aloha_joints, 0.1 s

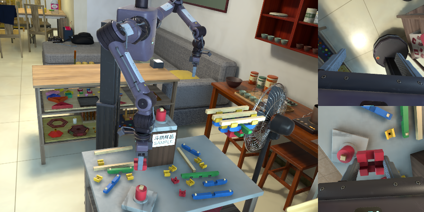R joints 46 101 -98 89 -39 8 68, 212 -611 143, 0 0 -100, -23 97 0, 52. L joints -46 120 25 118 -59 7 138, 398 331 290, 0 0 -100, 0 -100 0, 110. Torso joints 900. Base. Camera 357 -1580 854, -8 91 -41, 99 14 10
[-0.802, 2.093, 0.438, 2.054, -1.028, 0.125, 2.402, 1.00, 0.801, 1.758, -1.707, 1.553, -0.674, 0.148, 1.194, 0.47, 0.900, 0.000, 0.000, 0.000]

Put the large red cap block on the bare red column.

[-0.802, 2.094, 0.438, 2.053, -1.028, 0.125, 2.402, 1.00, 0.812, 1.704, -1.679, 1.398, -0.726, 0.227, 1.269, 0.38, 0.900, 0.000, 0.000, 0.000]
